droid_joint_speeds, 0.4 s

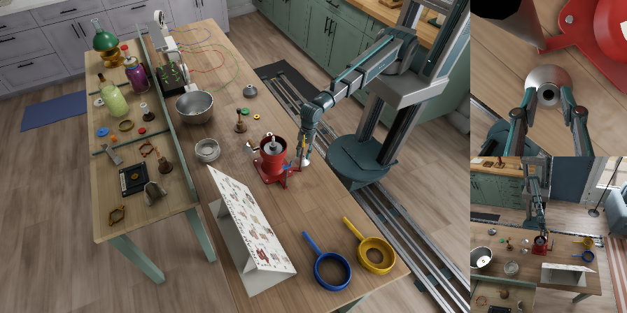R joints -18 85 67 73 6 -73 -28, 652 223 40, 15 15 -98, 71 -71 0, 31. Torso joints 629. Camera 1167 917 1071, -16 -62 -77, -93 36 -9

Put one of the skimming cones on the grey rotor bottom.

[0.04, 0.17, -0.006, -0.007, 0.00, -0.17, -0.03, 0.99, 0.000]
